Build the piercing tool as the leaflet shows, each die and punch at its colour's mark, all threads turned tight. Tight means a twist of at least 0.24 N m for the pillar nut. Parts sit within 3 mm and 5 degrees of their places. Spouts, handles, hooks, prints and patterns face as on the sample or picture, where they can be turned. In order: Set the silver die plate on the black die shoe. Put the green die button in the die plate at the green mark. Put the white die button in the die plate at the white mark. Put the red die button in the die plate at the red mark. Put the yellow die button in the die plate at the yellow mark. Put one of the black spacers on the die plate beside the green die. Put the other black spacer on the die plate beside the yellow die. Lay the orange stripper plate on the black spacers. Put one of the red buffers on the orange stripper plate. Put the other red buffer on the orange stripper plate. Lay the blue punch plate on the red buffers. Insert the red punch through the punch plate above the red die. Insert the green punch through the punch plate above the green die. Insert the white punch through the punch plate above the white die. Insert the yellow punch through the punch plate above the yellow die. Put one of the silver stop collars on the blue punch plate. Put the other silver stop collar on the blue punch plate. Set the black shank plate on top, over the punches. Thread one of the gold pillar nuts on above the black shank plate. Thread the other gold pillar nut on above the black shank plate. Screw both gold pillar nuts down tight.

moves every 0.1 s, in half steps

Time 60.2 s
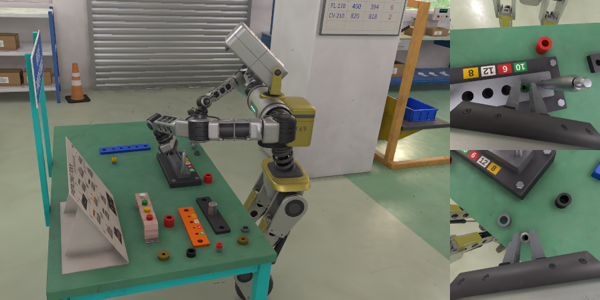C523 R469702739482587454407500537019e534623799 L461695665550587498497500400018e481633614

L500500500
hold
L500500500500500500512
hold
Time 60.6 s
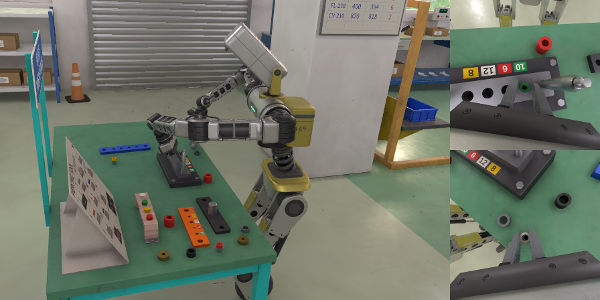C523 R469702739482587454407500537019e534623799 L461695665550587498497500400030e481633613

R500498500 L500496500
R499482498 L500480500
R497462490500504500500 L500458500
R490440465500514500500e504496500 L500424500e499452489
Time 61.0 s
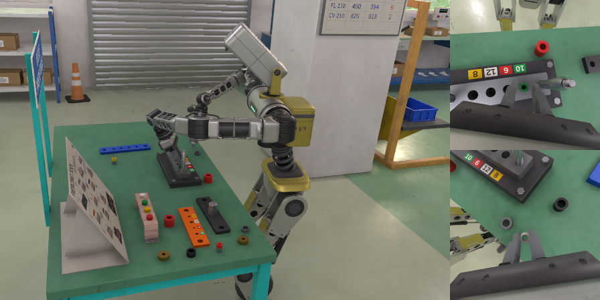C523 R468698738481587454407500538019e535623799 L461691665550587498497500400030e481630613

R483426437500526500500e485514501 L503396496501498502500
R477430416500536500500 L507394481501492502500
R472440405500542500500 L512410465500484504505
R470448395499546498500 L521446432499470507500
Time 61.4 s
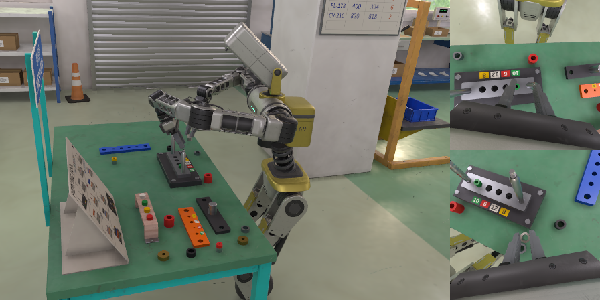C523 R463682719470587461421500562019e526627798 L463668660546589503506500400035e482618605

R470450390498550501500 L532480400498454510500
R471468388498552501500 L539508382497446512500
R469494389500552500500e340544397 L540522379497446512500e584492351
R470530397500548500500e362548382 L538530380494448512500
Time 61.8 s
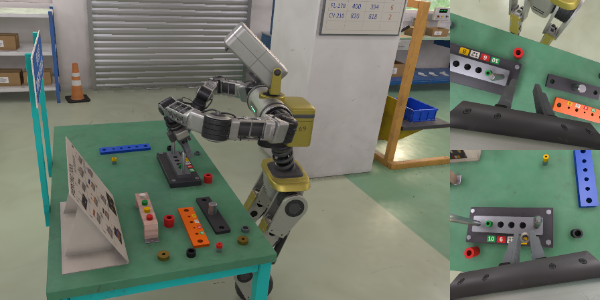C523 R456677695457587475449500586019e494637783 L471670635534593517543500410035e495614573

R477558409498542501500e401550390 L538532380493448512500
R486560434497530499500e442546415 L538532380492446511500
R494544459499520498500 L538530380491446509500
R497524479500510500500 L540530379488448508500
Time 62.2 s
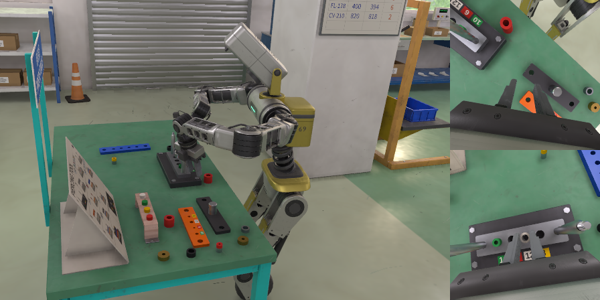C523 R453688683453587484467500595019e478646764 L479677609518596521575500434035e519617551

R499510494 L539532377488448508500
L539530377488448508500
L539532377487448506500
L540532375485448505500
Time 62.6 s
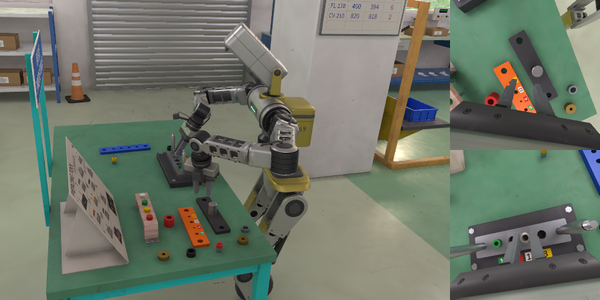C523 R453688682453587484468500595019e478647763 L486683586506598518593501463035e546624541

L540530375484446503500
L540530375485446501500
L542530374487448500500
L541530378486450498500
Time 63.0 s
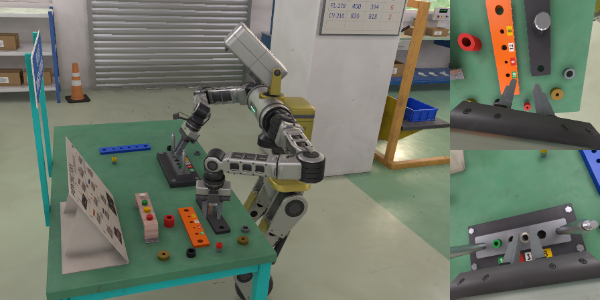C523 R453689682453587484468500595019e478647763 L496690556499600508600500507035e566629541

L540528383486452498500e548516512
L531522408488462497500e533516509
L520514440492474497500e518510505
L510506471495486498500e507500501
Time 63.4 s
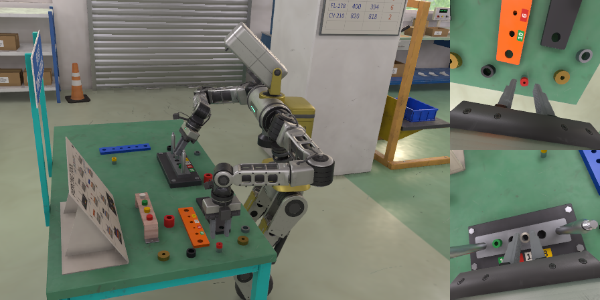C523 R453688682453587484468500595019e478647763 L502694538500600501595500532035e574632543

L504502489
hold
hold
hold
R500510500
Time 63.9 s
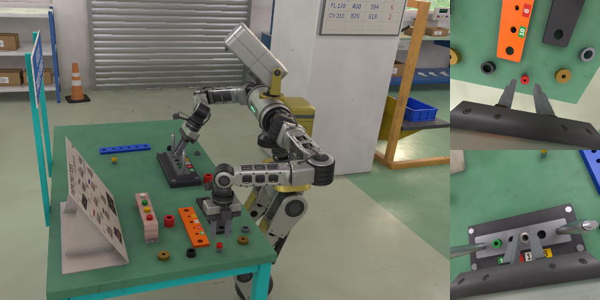C523 R453689682453587484468500595019e478647763 L503694538500600500594500533035e574632543

R500518500
R500522500
R500520500
R500520500
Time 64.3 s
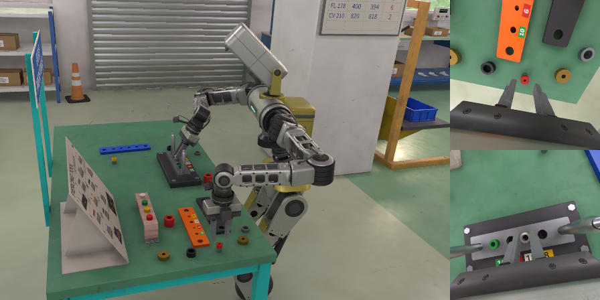C523 R453692682453587484468500595019e479649763 L503694538500600500595500533035e574632543

R500522500 L500504500
R500520500 L499520498
L499536498500502500500
L499540498
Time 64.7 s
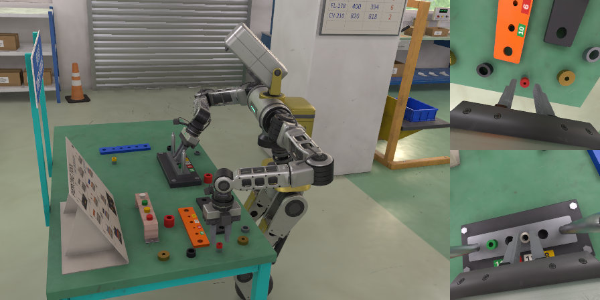C523 R453694682452586483468500595019e479650763 L503699538500600500595500532035e574632543

L499534498
L500520500
L498506501
hold
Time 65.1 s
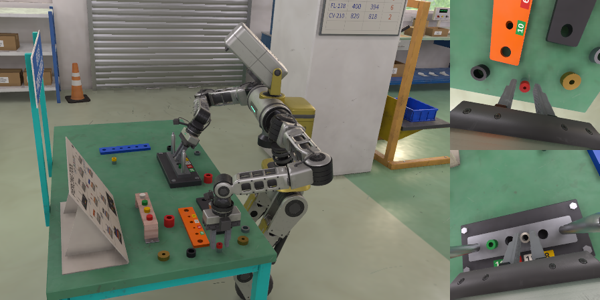C523 R453694682452586483468500595019e479650763 L503703538500600500595500532035e573631543

L497500499500500500465
hold
L500500500
hold
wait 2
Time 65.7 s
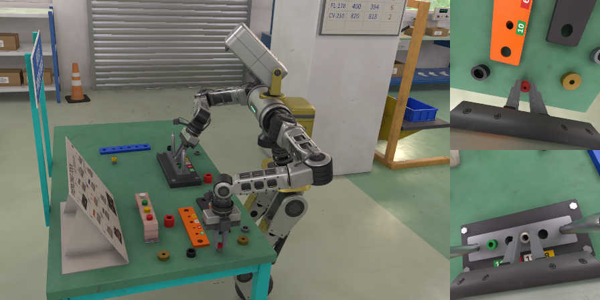C523 R453694682452586483468500595019e479650763 L503703538500600500595500532018e573631543

R500516500501500497500
R500522500
R500520500
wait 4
R500508500
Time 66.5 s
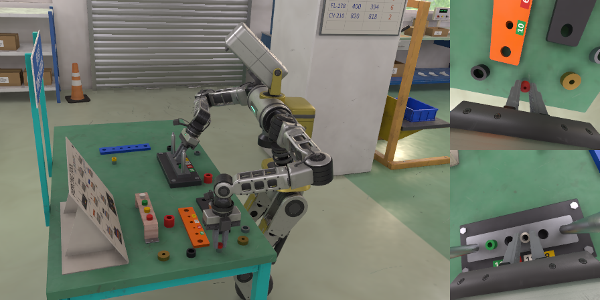C523 R453695682452586483468500595019e479651763 L503703538500600500595500532018e573631543

R500502500
R500500500
R500500500501500497512
hold
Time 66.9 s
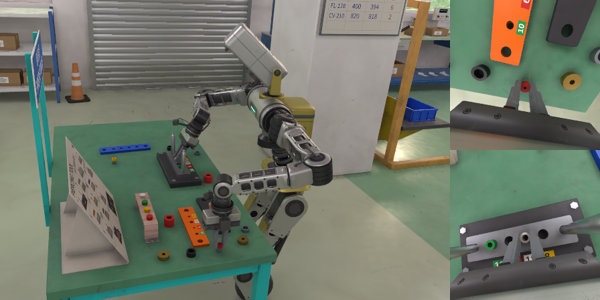C523 R453695682453587484468500595030e479651763 L503703538500600500595500532018e573631543

R500500500
hold
R500498500
R500484500
R496466502
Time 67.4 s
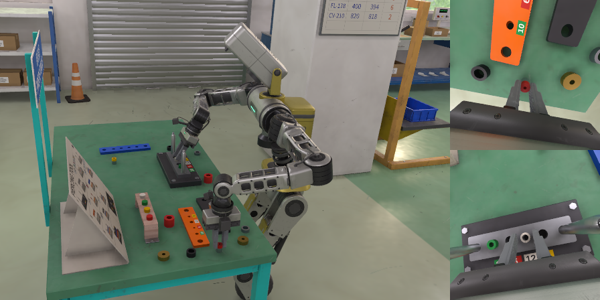C523 R453693682454587484468500595031e479650763 L503703538500600500595500532018e573631543

R477442509
R453426518
R425436529
R406460536501500502505e505466520
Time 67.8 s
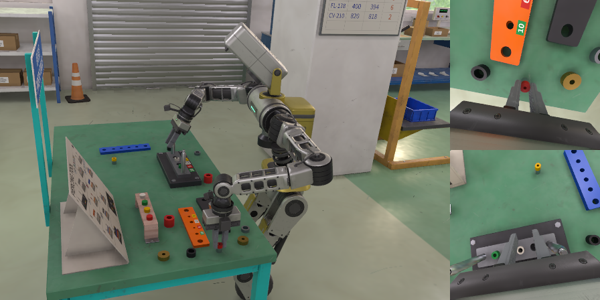C523 R441680687454587484468500595033e478643765 L503703538500600500595500532018e573631543

R395488539
R388506540
R387516543
R387518543
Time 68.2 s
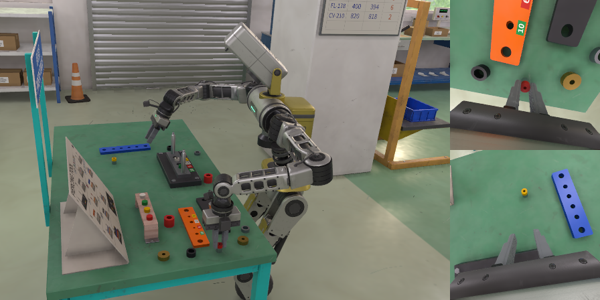C523 R420680695453587484468500595036e479641767 L503703538500600500595500532018e573631543

R393518540
R402516536
R426512526
R453508518
